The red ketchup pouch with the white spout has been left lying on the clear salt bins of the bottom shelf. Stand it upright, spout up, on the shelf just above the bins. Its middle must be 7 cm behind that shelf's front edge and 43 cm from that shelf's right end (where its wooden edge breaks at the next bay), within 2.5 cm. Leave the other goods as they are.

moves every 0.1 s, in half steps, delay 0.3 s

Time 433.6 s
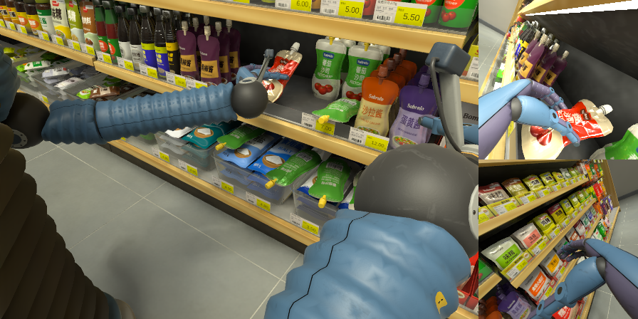C535 R575551336532526591594500467116t515473639i523611642m506611642r489611637e452567210 L523591483566520573574499433042t514502643i522445641m506443642r490443638e387582405

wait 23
L498496499504502502500
L498498499507504503500
L498500499508506506500e490496522
L498500499512508508500
L496500500512508508500
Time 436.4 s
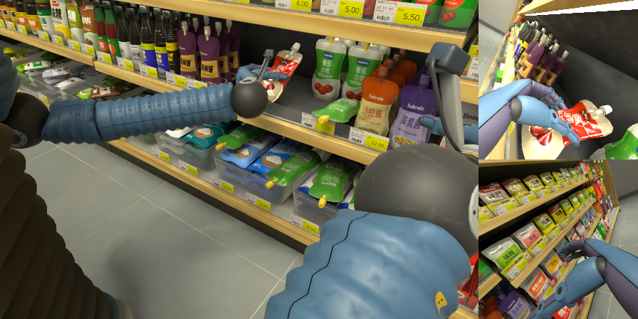C535 R575551336532526591594500467116t515473639i523611642m506611642r489611637e452567210 L523591483566520572574501432042t514501643i522445641m506443642r490443638e387582406

L495500496511506505500
L494496493
L493494492502502501500
L492492490500500500500
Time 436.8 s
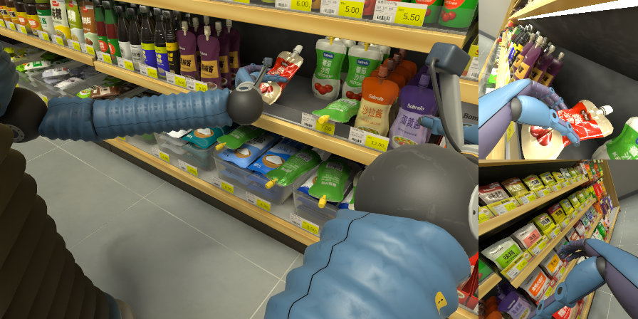C535 R575551336532526591594500467116t515473639i523611642m506611642r489611637e452567210 L523592482569518570570510429042t514501643i522445641m506443642r490443638e383581410

L490490489498498499500
L490486489496498498500t501489502i499506499m499506499
L492484490495498498500t500490502i500506499
L492488490494498499500t500493501i500506500m500506500r500502499
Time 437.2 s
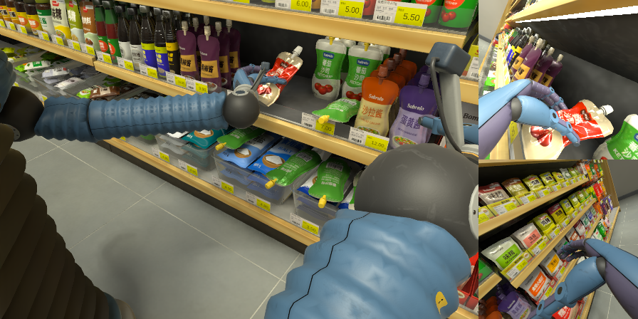C535 R575551336532526591594500467116t515473639i523611642m506611642r489611637e452567210 L521592480569517570569511429040t515499644i522446640m506444642r490443638e382582409

L492488488494498499500t500493500i500506499m500506499
L493488490496498498500t500503498i501496502m500500501r500502501
L498492495498498499500t500501499i501498503m500501502r500503501
Lt500498499i501500502m500502501r500504501
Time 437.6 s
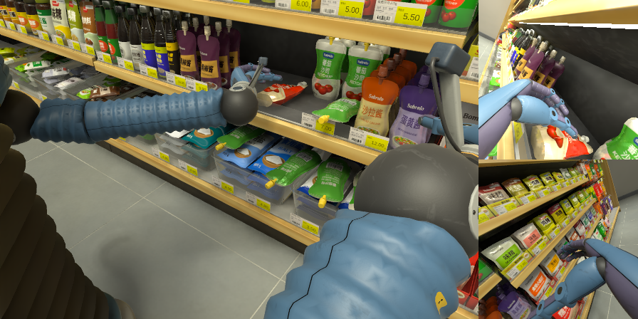C535 R575551336532526591594500467116t515473639i523611642m506611642r489611637e452567210 L520590479568519570570508429022t515489646i522453640m506451641r490446637e380582407

Lt500495500r500505500
Lt500495500i500503500m500502500r500505500
Lt500495500
Lt500495500
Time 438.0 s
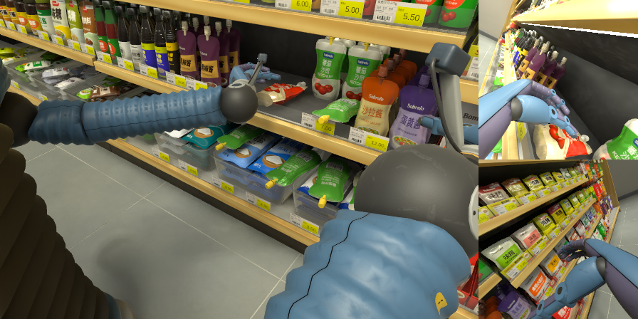C535 R575551336532526591594500467116t515473639i523611642m506611642r489611637e452567210 L519589478568520571571507430019t515487644i523453642m506454642r490450638e381583406

Lt500495500
Lt500495500
Lt500495500
Lt500495500
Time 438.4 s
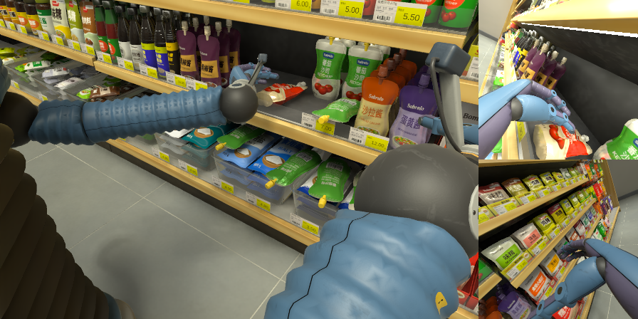C535 R575551336532526591594500467116t515473639i523611642m506611642r489611637e452567210 L519589478568520571571507430011t515480644i523455642m506455642r490454638e381582406

Lt499495500
Li500491500m500491500r500491500
L500496500499500502500t500501500i500488500m500488500r500490499
Lt500506500i500486500m500486500r500487500
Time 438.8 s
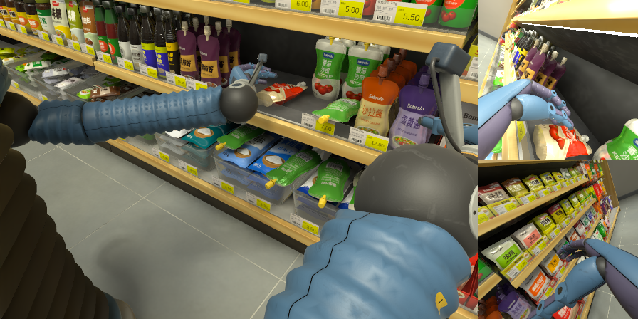C535 R575551336532526591594500467116t515473639i523611642m506611642r489611637e452567210 L519589478568520571571507430005t515474644i523455642m506455642r490454638e381582406

L503496499497500503500t500509500i500488500m500488500r500489500
Lt500511500i500489500m500489500r500488500
L503496499497500503500t500511500i500489500m500489500r500488500
L502496501497500503500t500512499i500490500m500489500r500489500
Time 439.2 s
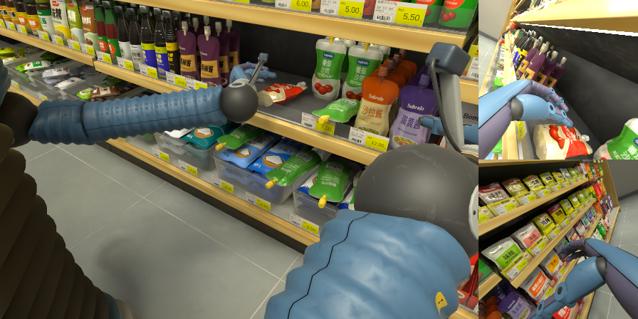C535 R575551336532526591594500467116t515473639i523611642m506611642r489611637e452567210 L520589478568521571571507430020t515476644i523441642m506441642r490441637e381583406

L502496501497498503500t500511499i500490500m500489500r500489500
L500498500496498505500t500511499i500490500m500490500r500489500
L501498498496500505500t500511498i500489500m500490500r500489500
L503496499497500503500t500511498i500489500m500490500r500490500
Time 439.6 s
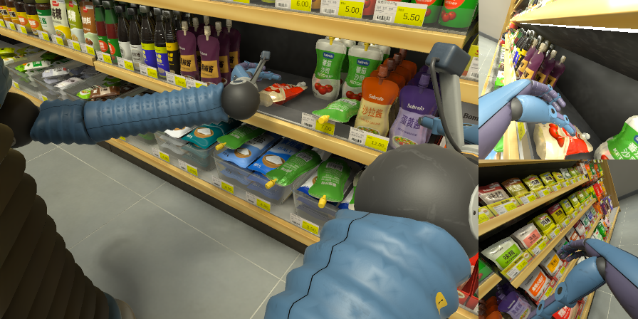C535 R575551336532526591594500467116t515473639i523611642m506611642r489611637e452567210 L520589478567525570571507430048t515490644i523427642m506426642r490426637e382583405

L503496499497500503500t500511498i500489500m500489500r500490500
L502496501497500503500t500510502i500489500m500489500r500489500
L502496501497500503500t501508501i500489500m500489500r500489500
L503496499497500503500t500510498i500492500m500492500r500491500
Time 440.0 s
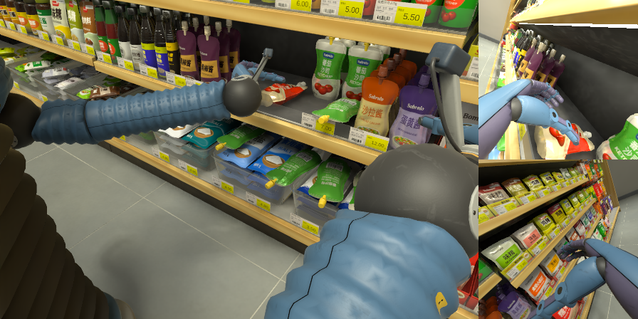C535 R575551336532526591594500467116t515473639i523611642m506611642r489611637e452567210 L521590478566529570571507430076t515504642i523413642m506413642r490412637e384583405

L503496499497500503500m500495500
L503496499497498503500
L502498501498498505500
L502498501498500505500
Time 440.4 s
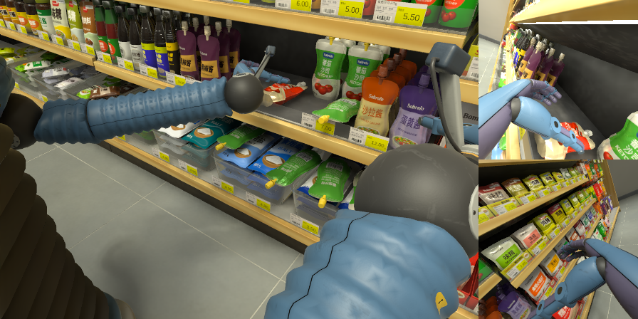C535 R575551336532526591594500467116t515473639i523611642m506611642r489611637e452567210 L521590478565532569571506430101t515516642i523400642m506400642r490399638e385583404

L502496501496500505500
L504496500493500506500
L506500501492500507500
L505502502491498509500
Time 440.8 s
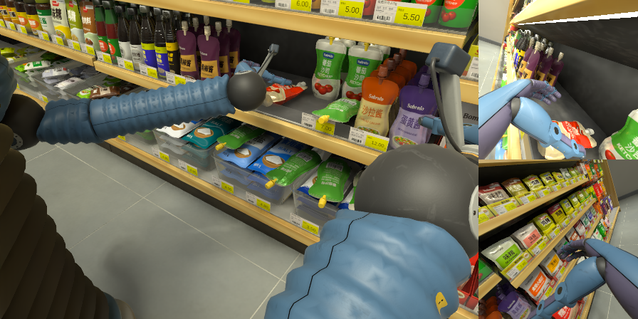C535 R575551336532526591594500467116t515473639i523611642m506611642r489611637e452567210 L522591478564536568571507430104t515518641i523400642m506399642r490398638e386583404

L505504504490498513500
L506506505489498515500
L506508507488498517500
L506510507487498518500
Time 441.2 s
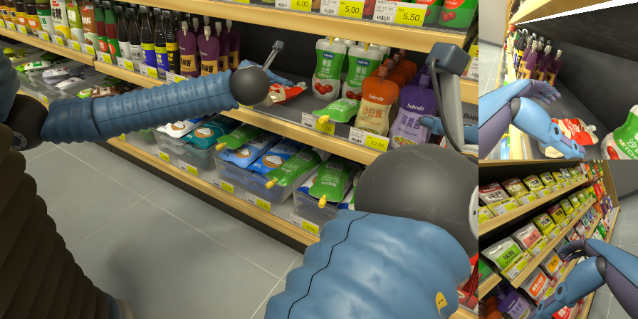C535 R575551336532526591594500467116t515473639i523611642m506611642r489611637e452567210 L523592478561544567571507430104t515518641i523400642m506399642r490398638e390583403

L507512508485498518500e530494512
L510512507485498518500e530490527
L507514508485498518500e530490525
L508514510485498518500
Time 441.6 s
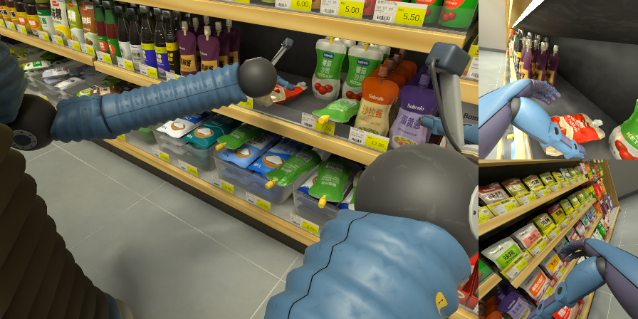C535 R575551336532526591594500467116t515473639i523611642m506611642r489611637e452567210 L524595480553557563571510431104t515518641i523400642m506399642r490398638e395582404

L509514509484498515500
L509516509484498515500
L507514508487498514500
L506512507489498510500
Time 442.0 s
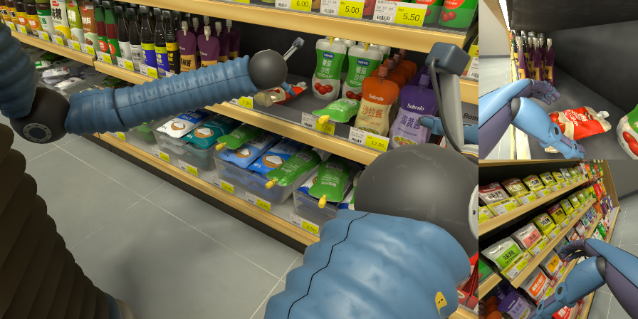C535 R575551336532526591594500467116t515473639i523611642m506611642r489611637e452567210 L526600481544569557571511431104t515518641i523400642m506399642r490398638e401580407

L506510507491498509500
L505510504491498509500
L503508503492500507500
L503504503493500506500
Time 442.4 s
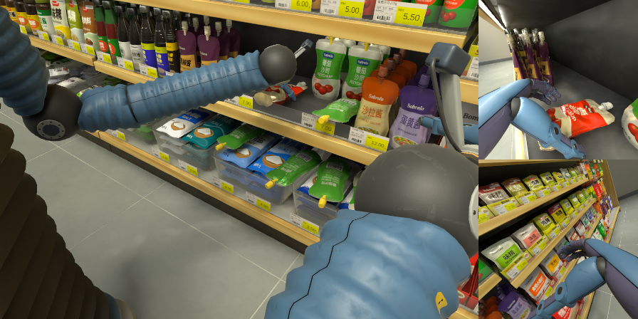C535 R575551336532526591594500467116t515473639i523611642m506611642r489611637e452567210 L527604483537578550571511431104t515518641i523400642m506399642r490398638e407579407

hold
hold
hold
L500496500
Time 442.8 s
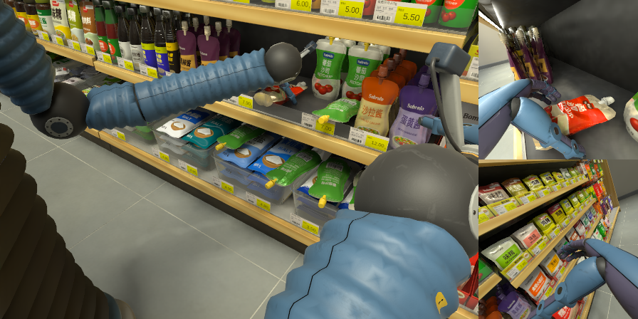C535 R575551336532526591594500467116t515473639i523611642m506611642r489611637e452567210 L528607484533582546571511430104t515518641i523400642m506399642r490398638e410578408

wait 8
Lt500493502i500503500m500503500r500503500
L500496500499500502500t500488500i500504500m500505500r500505500
L499494502497498501500i500504500
L501494503496498500500t500497501i500505500m500505500r500505500
Lt500501500i500505500m500505500r500505500
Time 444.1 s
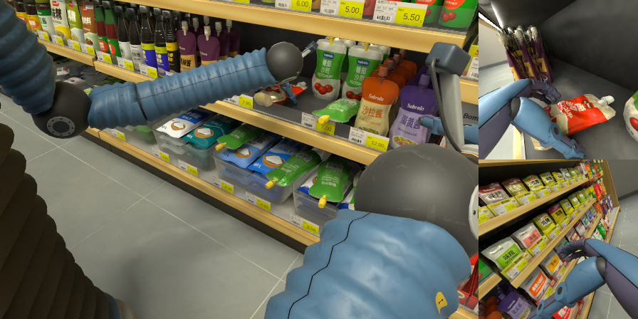C535 R575551336532526591594500467116t515473639i523611642m506611642r489611637e452567210 L528607484532583546571511430095t515511643i523402642m506402642r490401638e410578408

L500496500497500501500t500500499i500505500m500505500r500505500
Li500505500m500505500r500505500
Li500505500m500505500r500505500
Li500505500m500505500r500505500
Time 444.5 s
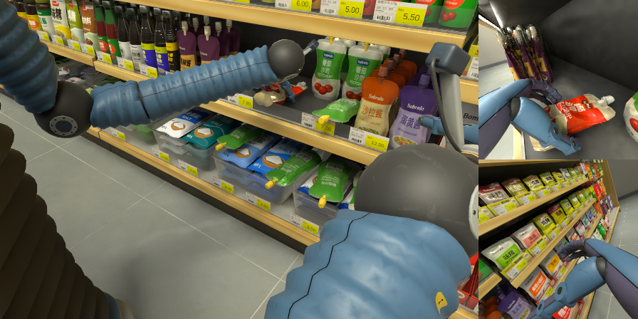C535 R575551336532526591594500467116t515473639i523611642m506611642r489611637e452567210 L528607484532584544571510431086t515508643i523407642m506407642r490406638e411578408

Lt501495499i500505500m500505500r500505500
Lt501495501i500505500m500505500r500505500
Lt500494501i500505500m500505500r500505500
Li500505500m500505500r500505500
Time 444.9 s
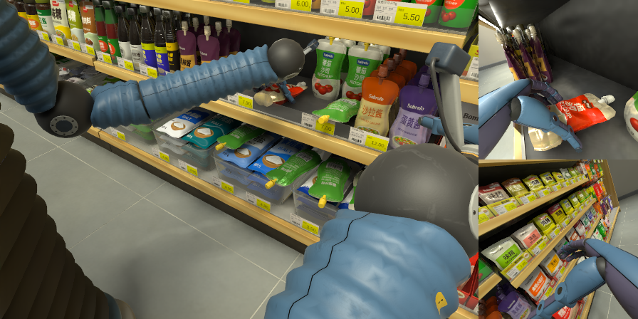C535 R575551336532526591594500467116t515473639i523611642m506611642r489611637e452567210 L528607484531584544571510431080t515508641i523414642m506414642r490413638e412578408

Lt500495501i500505500m500505500r500505500
Lt500495501i500505500m500506500r500505500
Lt500495501i500505500m500506500r500505500
Lt500499500i500506500m500506500r500505500
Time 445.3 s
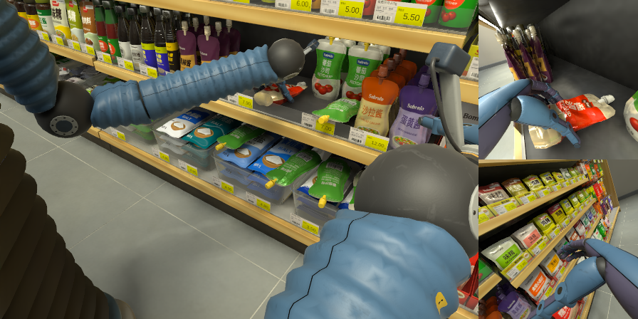C535 R575551336532526591594500467116t515473639i523611642m506611642r489611637e452567210 L528607484531584544571510431069t515503642i523420642m506419643r490419638e412578408

L500496500t500501500i500506500m500506500r500505500
Li500506499m500506499r500506500
Li500506499m500506499
Lt501500500i500506499m500506499r500506499
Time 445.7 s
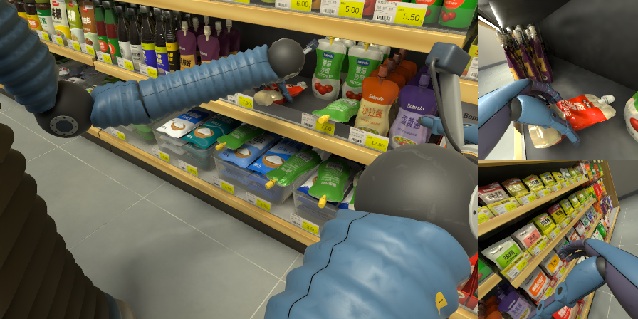C535 R575551336532526591594500467116t515473639i523611642m506611642r489611637e452567210 L528607484531584544571510431062t515502642i523425643m506425643r490423638e411578408

Lm500506500r500506499
Lt499500500i500505500r500506499
Lt499500500i500505500m500506500r500505500
Li499506500m500506499r500505500
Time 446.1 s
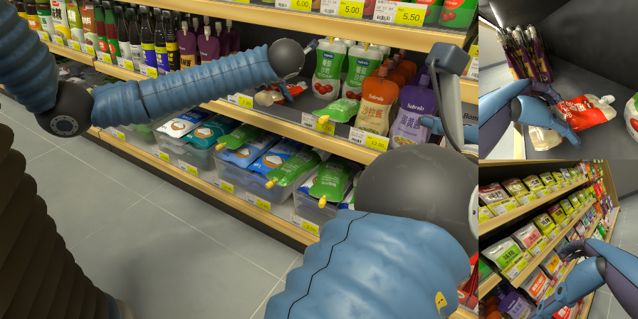C535 R575551336532526591594500467116t515473639i523611642m506611642r489611637e452567210 L528606484531584544571510431061t515506642i523429642m506430642r490427638e412578408

Lt500499500i499506499m500507499r500506500
Lt500499500i500507499m500506499r500506499
Li500507499m500506499r499506499
Lm500506499r499506499
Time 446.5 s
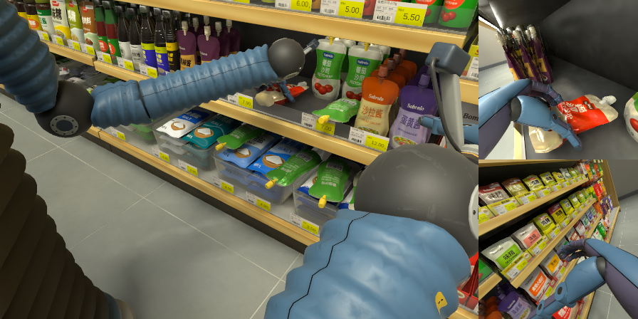C535 R575551336532526591594500467116t515473639i523611642m506611642r489611637e452567210 L528606484531584544571510431060t515508641i523433643m506433643r490430638e412578408

Li499506500m500506500r500506500
Li500506500m500501500r500506500
Li500507499m500500499r500501499
Lt500494502i499504498m500504498r500502499
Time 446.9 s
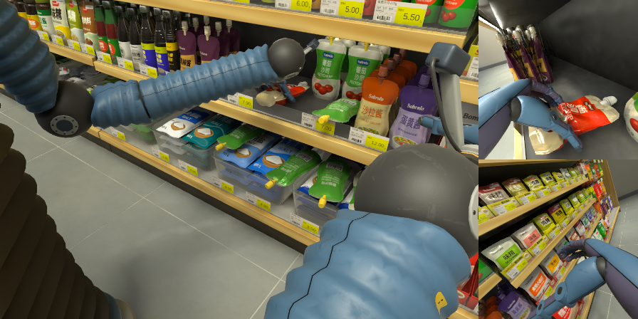C535 R575551336532526591594500467116t515473639i523611642m506611642r489611637e452567210 L528606484531584544571510431058t515509641i523437643m506437643r489434638e412578408

Lt500489503i499507497m500507498
Lt500484504i498509497m500508498
Lt500485504i499509497
hold
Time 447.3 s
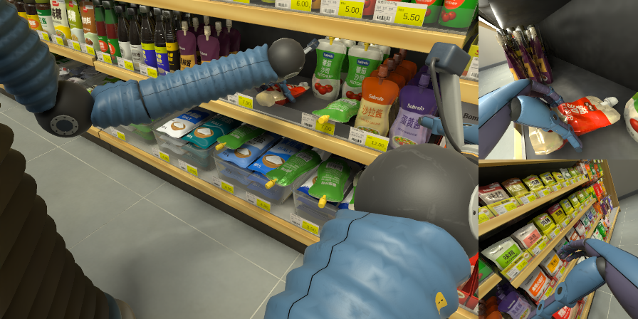C535 R575551336532526591594500467116t515473639i523611642m506611642r489611637e452567210 L528606484531584544571510431056t515509641i523439643m506437643r490434638e412578408

hold
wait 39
L498496499503500497500
L496494500506500492500
L492490503509500489500
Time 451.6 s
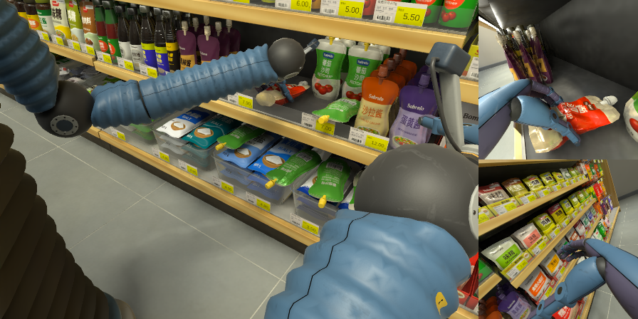C535 R575551336532526591594500467116t515473639i523611642m506611642r489611637e452567210 L528606484531584544571510431046t515502644i523441642m506440642r490435638e412578408

L489486504511498485500
L489482504515498482500r500503499e472504505
L489478506515500481500
L489478510515500481500
